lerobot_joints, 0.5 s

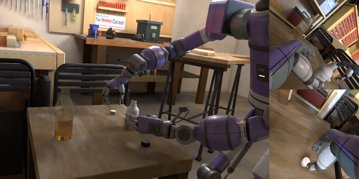R joints 31 65 -21 98 39 -44 38, 483 -421 60, 0 0 -100, 98 -17 0, 39, tips 15 20 125, 21 74 126, 4 74 125, -12 74 122. L joints 55 12 -68 68 16 15 99, 470 -178 76, -9 -99 -11, -100 9 -1, 78, tips 15 -1 125, 21 -94 126, 4 -93 125, -12 -94 122. Torso joints 384. Camera 924 650 410, -44 -87 -23, -90 43 11
{"right_j1.pos": 31.2, "right_j2.pos": 65.2, "right_j3.pos": -21.1, "right_j4.pos": 97.9, "right_j5.pos": 39.3, "right_j6.pos": -44.1, "right_j7.pos": 38.3, "right_grip.pos": 40, "right_thumb_x.pos": 15.0, "right_thumb_y.pos": 20.1, "right_thumb_z.pos": 124.6, "right_index_x.pos": 21.0, "right_index_y.pos": 74.0, "right_index_z.pos": 125.6, "right_middle_x.pos": 4.1, "right_middle_y.pos": 73.8, "right_middle_z.pos": 124.9, "right_ring_x.pos": -12.4, "right_ring_y.pos": 74.3, "right_ring_z.pos": 121.7, "left_j1.pos": 55.3, "left_j2.pos": 11.9, "left_j3.pos": -67.8, "left_j4.pos": 68.2, "left_j5.pos": 15.9, "left_j6.pos": 15.4, "left_j7.pos": 99.0, "left_grip.pos": 81, "left_thumb_x.pos": 15.2, "left_thumb_y.pos": -0.7, "left_thumb_z.pos": 124.6, "left_index_x.pos": 21.0, "left_index_y.pos": -93.5, "left_index_z.pos": 125.6, "left_middle_x.pos": 4.1, "left_middle_y.pos": -93.3, "left_middle_z.pos": 125.3, "left_ring_x.pos": -12.4, "left_ring_y.pos": -94.3, "left_ring_z.pos": 121.6, "t1.pos": 383.6}

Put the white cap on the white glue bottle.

{"right_j1.pos": 31.5, "right_j2.pos": 60.3, "right_j3.pos": -23.1, "right_j4.pos": 92.3, "right_j5.pos": 36.0, "right_j6.pos": -40.4, "right_j7.pos": 36.5, "right_grip.pos": 33, "right_thumb_x.pos": 15.0, "right_thumb_y.pos": 25.1, "right_thumb_z.pos": 124.6, "right_index_x.pos": 21.0, "right_index_y.pos": 68.9, "right_index_z.pos": 125.6, "right_middle_x.pos": 4.1, "right_middle_y.pos": 70.8, "right_middle_z.pos": 125.9, "right_ring_x.pos": -12.4, "right_ring_y.pos": 70.3, "right_ring_z.pos": 121.7, "left_j1.pos": 55.0, "left_j2.pos": 3.8, "left_j3.pos": -67.1, "left_j4.pos": 60.4, "left_j5.pos": 15.1, "left_j6.pos": 16.1, "left_j7.pos": 96.3, "left_grip.pos": 76, "left_thumb_x.pos": 15.2, "left_thumb_y.pos": -3.7, "left_thumb_z.pos": 124.6, "left_index_x.pos": 21.0, "left_index_y.pos": -90.5, "left_index_z.pos": 125.6, "left_middle_x.pos": 4.1, "left_middle_y.pos": -89.3, "left_middle_z.pos": 125.3, "left_ring_x.pos": -12.4, "left_ring_y.pos": -90.3, "left_ring_z.pos": 121.6, "t1.pos": 383.6}
